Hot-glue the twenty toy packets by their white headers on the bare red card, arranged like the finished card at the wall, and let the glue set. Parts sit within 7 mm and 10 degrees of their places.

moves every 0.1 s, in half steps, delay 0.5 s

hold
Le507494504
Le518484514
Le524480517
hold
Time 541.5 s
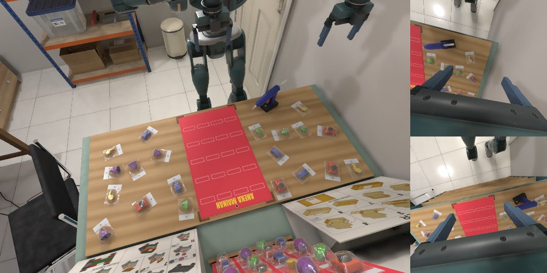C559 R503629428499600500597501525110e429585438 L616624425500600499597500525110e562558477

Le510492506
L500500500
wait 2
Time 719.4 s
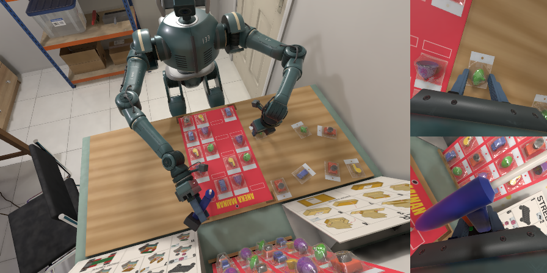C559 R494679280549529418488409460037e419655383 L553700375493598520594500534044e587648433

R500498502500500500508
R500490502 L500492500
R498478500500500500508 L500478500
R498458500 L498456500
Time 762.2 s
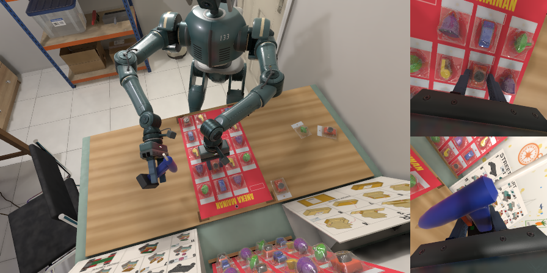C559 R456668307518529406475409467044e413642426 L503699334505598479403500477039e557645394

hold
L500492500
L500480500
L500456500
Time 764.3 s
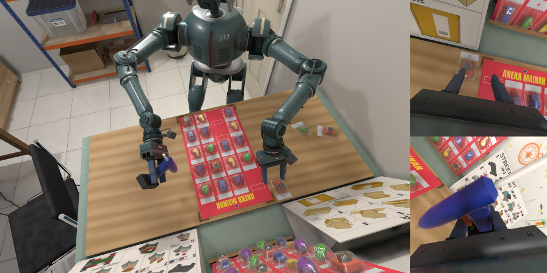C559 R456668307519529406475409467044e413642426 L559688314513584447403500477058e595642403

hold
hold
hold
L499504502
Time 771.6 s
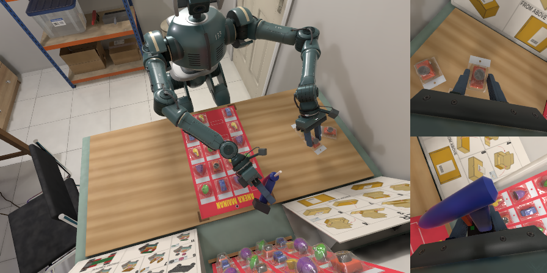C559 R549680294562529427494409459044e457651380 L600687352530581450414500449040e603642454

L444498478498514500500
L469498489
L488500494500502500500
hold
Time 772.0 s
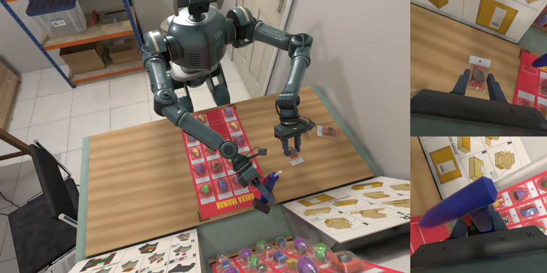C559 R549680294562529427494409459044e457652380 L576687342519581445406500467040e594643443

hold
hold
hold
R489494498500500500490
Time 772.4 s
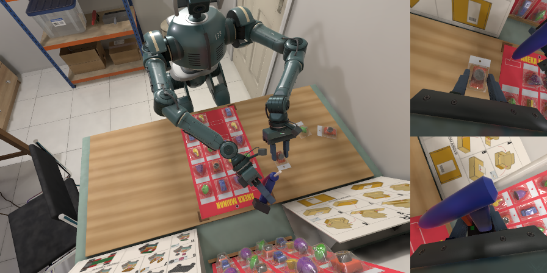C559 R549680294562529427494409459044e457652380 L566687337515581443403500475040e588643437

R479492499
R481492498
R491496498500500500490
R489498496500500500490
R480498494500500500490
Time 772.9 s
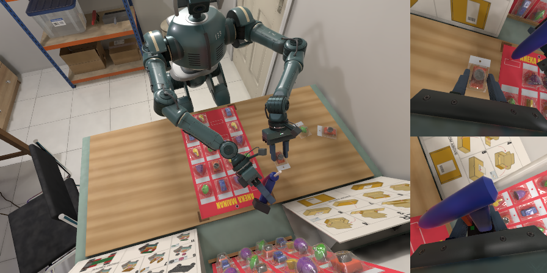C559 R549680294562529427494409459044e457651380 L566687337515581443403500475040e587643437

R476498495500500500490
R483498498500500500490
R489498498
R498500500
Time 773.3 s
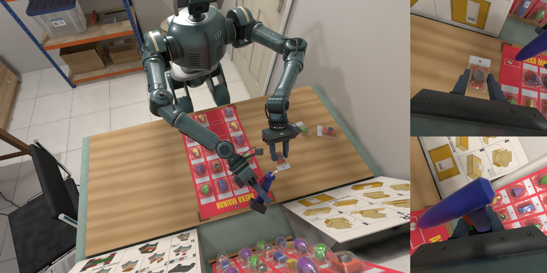C559 R546679294562529427495409459038e453651379 L566687337515581443403500475040e587643437

hold
hold
R500488500500500500508
R500476500
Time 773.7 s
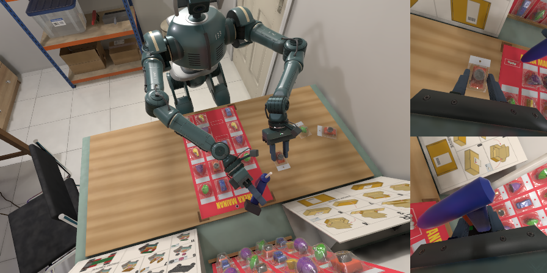C559 R542679292561529427494409459037e449650378 L566687337515581443403500475040e587643437

R500458502500500500508e499462504 L494498499
R497448503 L483498496
R486454503500500500508 L457498490
R472474504 L430500481
R450490507 L412500475500502500500
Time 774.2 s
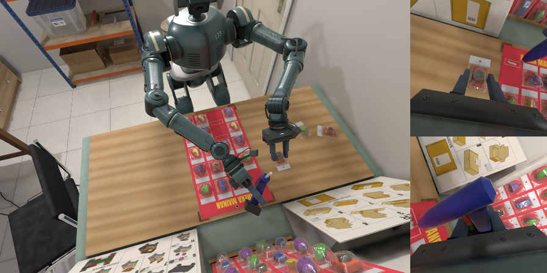C559 R542677292561529427494409459040e449650378 L566687337515581443403500475040e587643437

R433494511 L408500474
R423498514 L421498479
R425500513500500498508 L445498486
R443498511 L474500494
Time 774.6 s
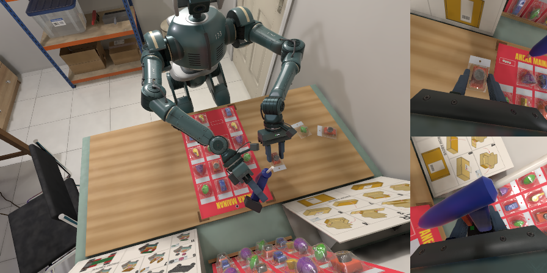C559 R540668293561529427495409459043e448642379 L559687336514581443403500475040e584643435

R463500507 L491500498
R482498504
R492498502
hold
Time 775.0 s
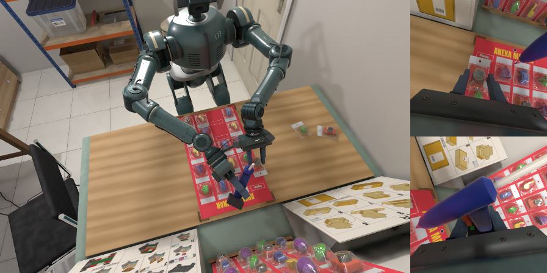C559 R525668295561529427494409459044e432642378 L541687331514581443403500476040e571643428

hold
R500500500
hold
hold
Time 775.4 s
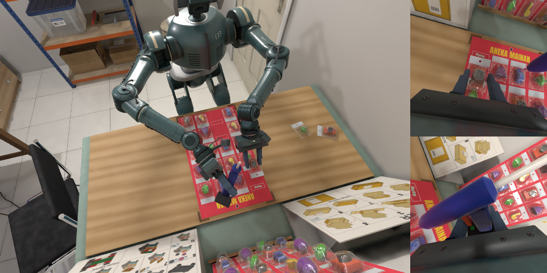C559 R518668297562529427494409459044e422643379 L539687330514581443403500476040e568644427

hold
L501500494
L503502485
L505510470500502498500
L507518459
L506530466
L504540481
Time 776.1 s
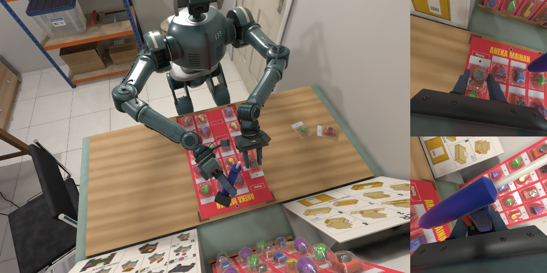C559 R518668297561529427494409459044e422643379 L539687330514581443403500476040e568644427

L502540491
L500536498
L500522500
L500510502
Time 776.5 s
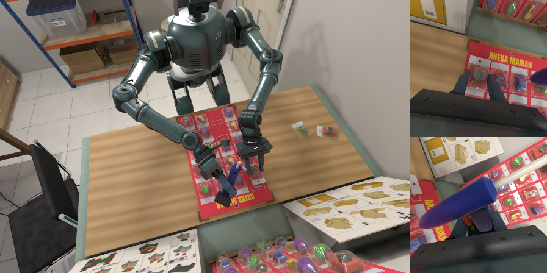C559 R518668297561529427494409459044e422643379 L541690323514581443403501477040e562646424

hold
L502506501500500500515
hold
hold
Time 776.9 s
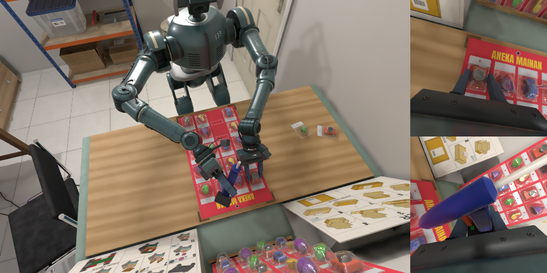C559 R518668297561529427494409459044e422643379 L541698321514581443403500477040e558651423

hold
hold
hold
hold
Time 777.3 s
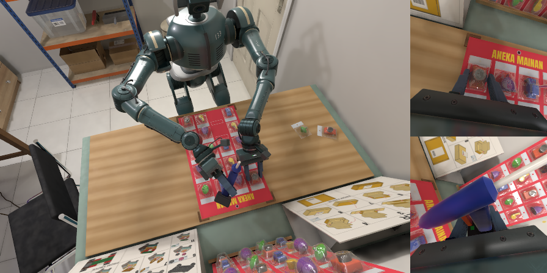C559 R518668297561529427494409459044e422643379 L541699321514580442403500477045e559652423

L504494501
Re502488501 L504482499
R501498504502498501500 L500458500
R503498514505496503500 L497444503502502501500
R508500533508490506500 L493454516509512502500
R510504551511482510500 L489476531517524504506
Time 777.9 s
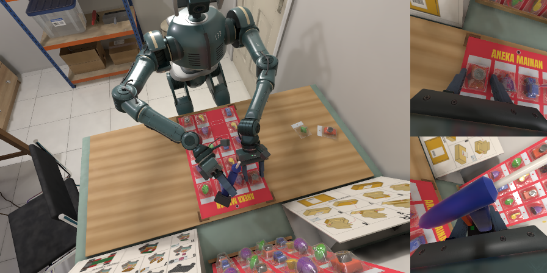C559 R518668297561529427494409459044e422643379 L541699321514580442403500477054e559652423

R508504562513480513500 L492492555525538502500
R505506565514480515500 L492500574533548501500
R503506567514480517500e500434525 L500504590539556499500
R498504579517476519500e479468517 L526504619548570493500
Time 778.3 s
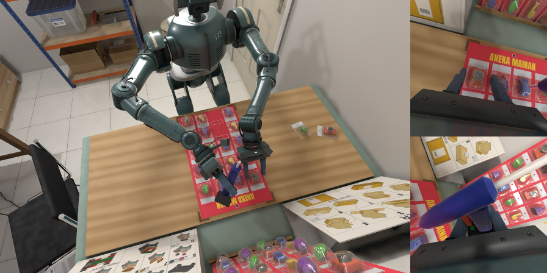C559 R518667298562530428495410458044e422639379 L541691321514581443403500477055e559648423

R497504591517472521500e463496511 L558504645556582485500
R498502597512468518500 L596500646556590475500
R499502593509468512500 L622500628550592466500
R501502586505470505500 L635498594537590465500
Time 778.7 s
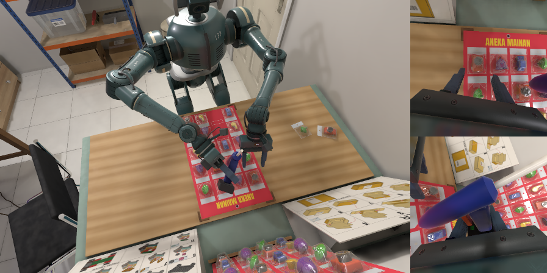C559 R520669310568542440510414450044e421627383 L539688332500590457400501503061e566646426

R505500583500470502500 L633500559524590472500e550480540
R507500583500470498500 L615500529512590481500
R509498582498470492500 L596500508504590491500
R512496579496472484500 L578498498501590498500
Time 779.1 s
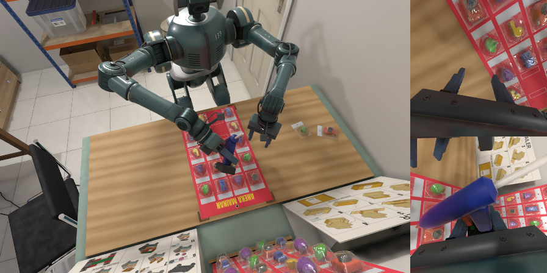C559 R519669328571558458531422446044e415623386 L551689360498600495419501558061e580644432

R519494580495472479500 L567500497500590500500
R520494586498470474500e477548497 L557500499498590500500
R518498586498470472500e479558497 L551500500498590500500
R512510579498474472500e481572496 L544500502500590500500
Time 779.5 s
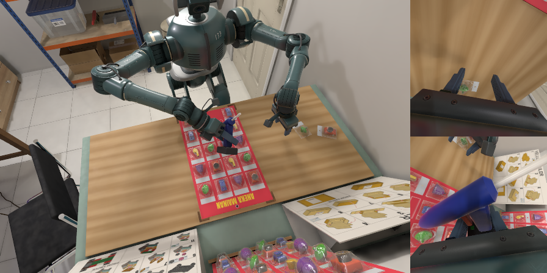C559 R520670346577560476545424453044e408627387 L578689374522597507473500596061e591640441

R506524568501478477500e485576497 L538500505500586500500
R501536547501484485500e489568498 L528500508498572500500
R500542529500490492500e494550499 L521500510498554500500
R499534513 L512500506500534500500
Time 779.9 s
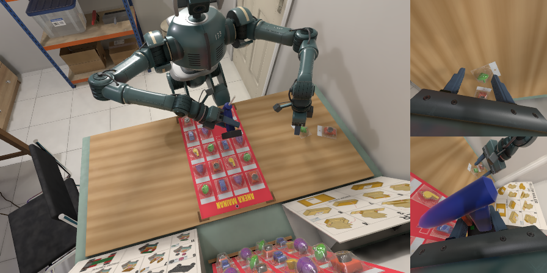C559 R523669364588547493542416465044e402636387 L593689374523597491538499592061e601641451

R499522502 L505502503502516500500
R500508500
R500502500500500500500
L500500500
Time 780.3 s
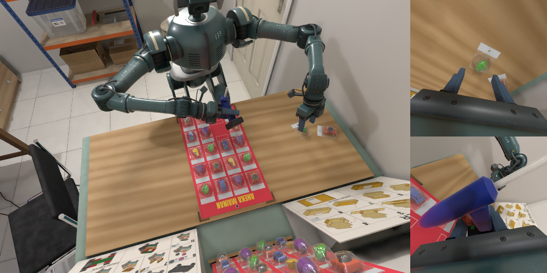C559 R525674379595532507532410471044e399651386 L601689375514597479585499553061e607642460

hold
hold
R501500504500500500490 L498504500499502502500
R501500506 L496510499499504502500
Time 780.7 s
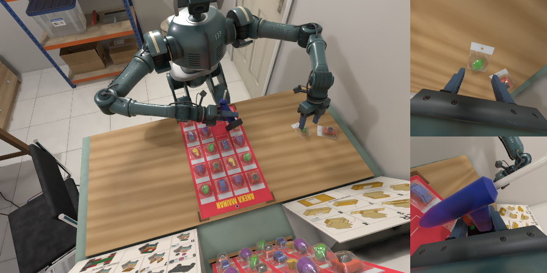C559 R525679380595530509531409472044e399655386 L603688376510597478592499538061e609643462

R501500504500500500490 L496526499
R498500500500500500490 L498538500
R487500497500500500490 L500544502
R479498497500500500490 L500540502500500500492
R478498495 L500526500
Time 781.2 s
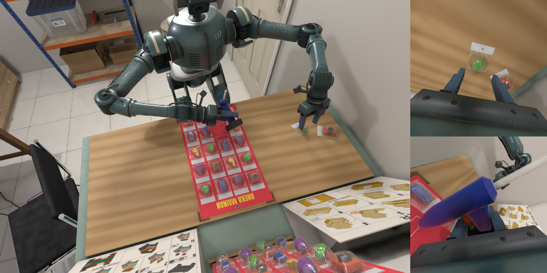C559 R525679381595530509531409472040e399655386 L603689376509597477593500538061e609643462

R483500496 L500512500
hold
R496500499
hold
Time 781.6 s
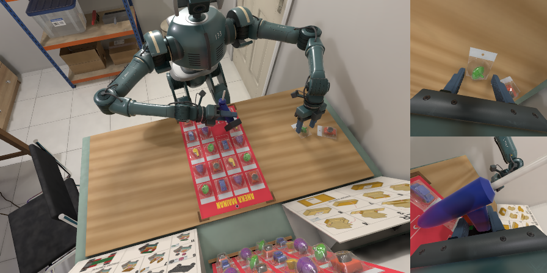C559 R524679381595530509531409472038e398655387 L602697376509597477593500537061e609647462

hold
R500488500500500500508 L500500500500500500497
R500476500
R500458502500500500508 L500500500500500500497
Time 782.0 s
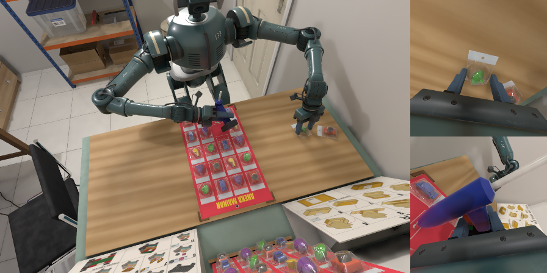C559 R521679380595530509531409472038e395657389 L602700376509597477593500537053e609648462

R500448502
R500456500500500500508 L500500500500500500497
R500474500
R500488500
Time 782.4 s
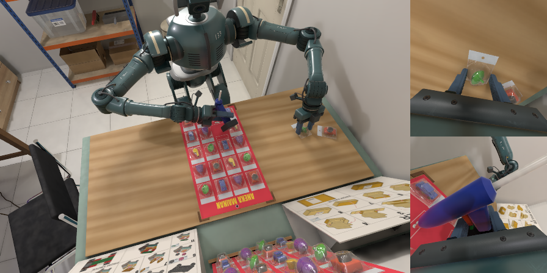C559 R521678380595530509531409472040e394656389 L602700376509597477593500537050e609648462

L500500500500500500497
hold
L500498500
R497498497 L500490500
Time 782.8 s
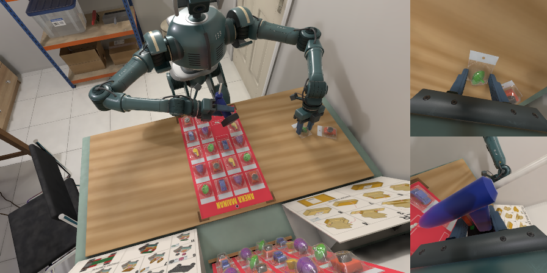C559 R521669380595530509531409472043e394652389 L602700376509597477593500537046e609648462

R494498491500504500500 L500478500
R482500475500510500500 L500458500
R471500462500514500500 L498444500500498500497
R459498446500520500500 L490452502500488500500
R452498435500524500500 L483472506502472500500
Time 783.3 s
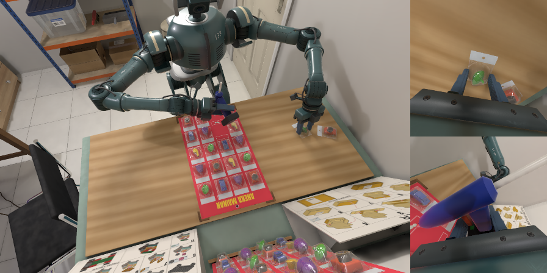C559 R521668380595530509531409472043e394651389 L602700376509597477593500537044e609648462

R445498431500526500500 L466488514502448500500
R442500429500528500500e464486531 L448496524502428500500
R441500432500528500500 L432498534502412500500e486480483
R442498435500526500500 L423498540502402500500e480478474
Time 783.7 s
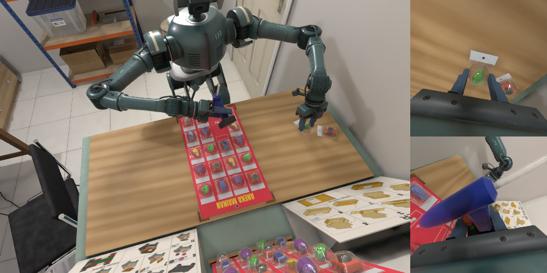C559 R517668375595530503529409470043e391651391 L602691376509597477593500537044e609645462

R449500446500520500500 L412500545502400500500e477482471
R460500460500516500500 L403500549502398500500
R476500477500510500500 L394500549502398500500
R489498490 L388498549502398500500e459478458
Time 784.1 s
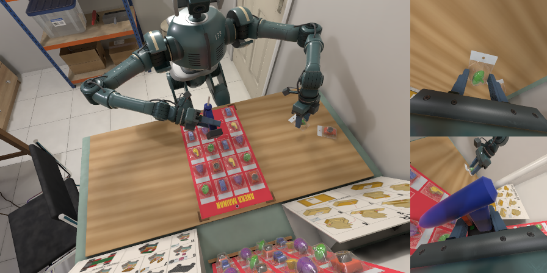C559 R505668360594530485523409465043e384650397 L595688379516597482574500568043e607642460

L377498547502398500500e451468456
L371498544501398498500e449474456
L363500538501398498500e444484455
L357500531500398500500
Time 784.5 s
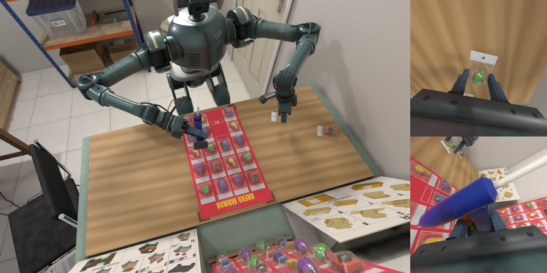C559 R495668349591530470517409461043e379649402 L576688389524597498509500600043e602638454

L354498524500398500500
L354496517500400500500
L368498508500412500500
L391498501500426502500
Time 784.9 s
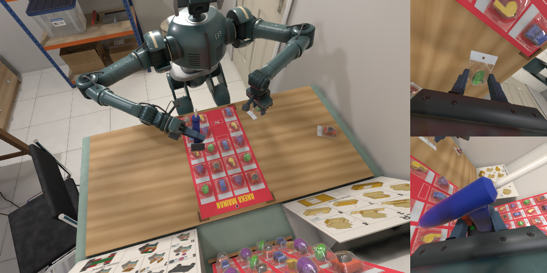C559 R493668347590530468516409461043e378649402 L551688399520597515439500579043e592633444

L430500498500450502500
L464500496500474502500
L485500497500490502500
hold
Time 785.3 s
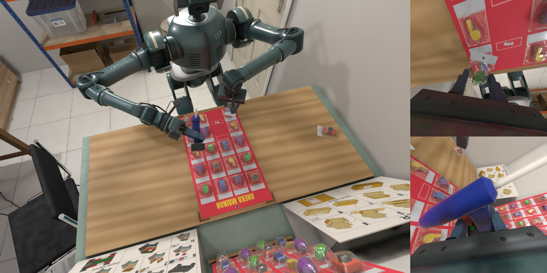C559 R493668347590530468516409461043e378649402 L520688405505597524401501516043e578631435

hold
hold
hold
L504500493
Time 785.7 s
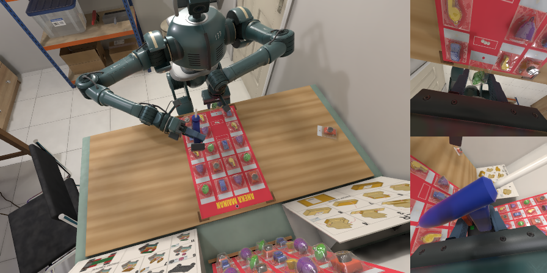C559 R493668347590530469516409461043e378649402 L503688405495597524403501478043e570629431

L507504486
L509516484500498498500
L506526488
L503536493
L501542498
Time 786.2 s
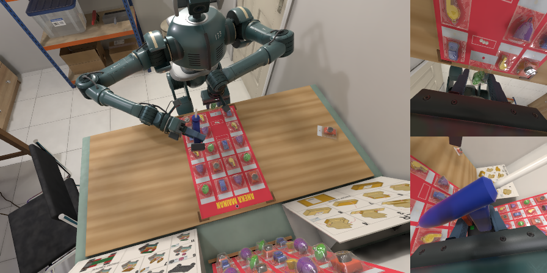C559 R493668347590530469516409461043e378649402 L503688405494597524403500477043e570630431

L502542500
L500534500498500500500
L500520502
L500508502
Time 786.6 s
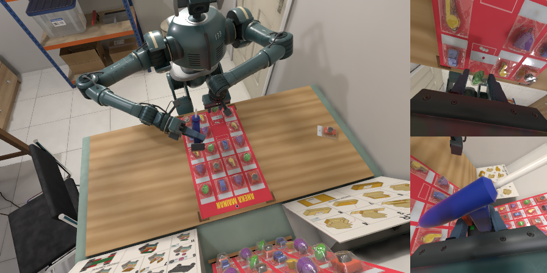C559 R493668347590530469516409461043e378649402 L504692402495597524403501476043e569631430

hold
L500502500500500500513
hold
hold
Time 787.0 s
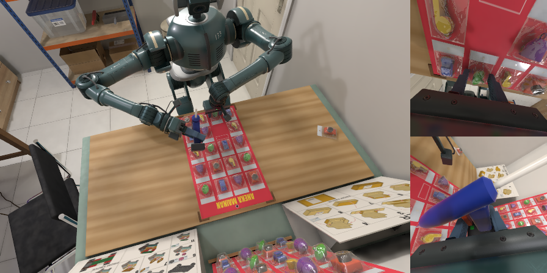C559 R493668347590530469516409461043e378649402 L504700402495597523403500476043e569636429

hold
hold
hold
R502500501501500504500 L500490500
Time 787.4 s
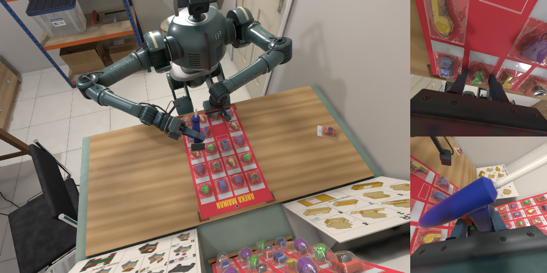C559 R493668347590530469516409461043e378649402 L504700402495597523403500476051e570636429

R505502505502500508500 L500478500
R517504510506502517500 L500456500
R528506514510504524500 L504442499
R545504516509504522500 L518450500500508500500
R559506517506504517508 L537470500500516502500
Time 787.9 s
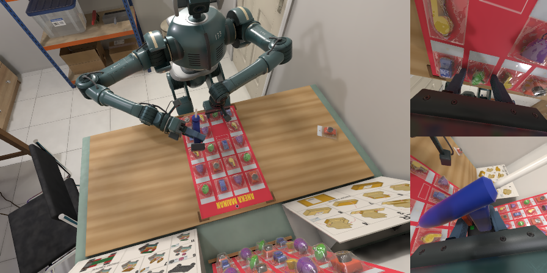C559 R493668347590530469517409461043e378649402 L504700402495597523403500476056e570636429

R571504514504504509500 L569488496500530502500e535492519
R577504513501506504500 L601496493500544500500e551502525
R580512508496506493500 L623500490500554500500e561510531
R577524505494504485500 L635504487500560500500e562510537
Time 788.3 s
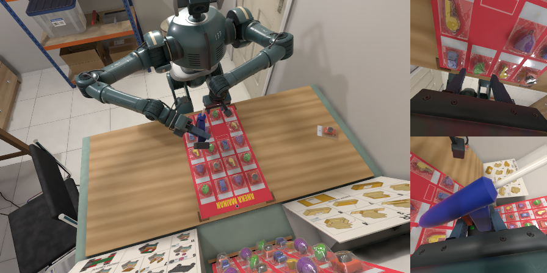C559 R498669350585543469528414457043e382644399 L505691402495597523403500477056e570632430

R558536501494502483500 L638504484500562500500
R535540500494502485500 L638502482500562500500
R516534498 L637500479498562500500
R504522499 L634500475498562499500
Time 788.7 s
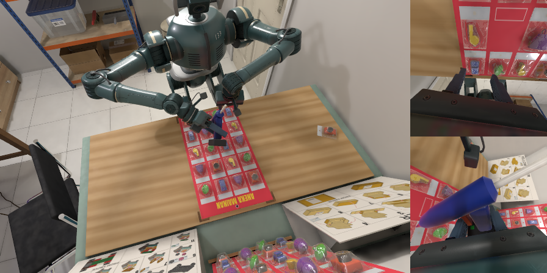C559 R514670353581549467531417455044e395636391 L522688401500597524400500503056e578631434

R500510500 L635502471498562499500
L631502470500562500500
L628500468500562500500
L627500464498562499500
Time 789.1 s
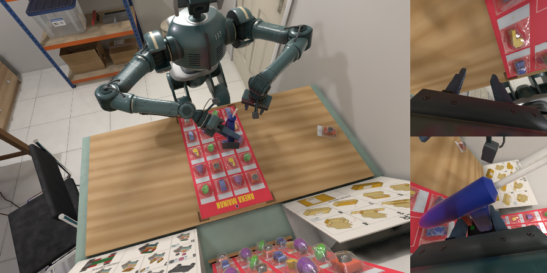C559 R525678353585538464521412458044e404646384 L552688397511597522411499546056e591633442

L623502463498562499500
L620502462500564500500e509504512
L618500460500564500500
L614498459498562499500
